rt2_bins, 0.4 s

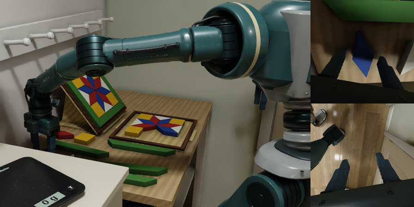R 301 -229 110, 0 1 -100, 88 -47 0, 52. L 457 569 26, 0 0 -100, -90 -44 0, 61. Base. Camera -564 813 567, 79 -51 -35, -53 -85 4

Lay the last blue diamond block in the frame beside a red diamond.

0 128 128 128 128 128 128 135 128 128 127 128 128 128 176 128 128 128
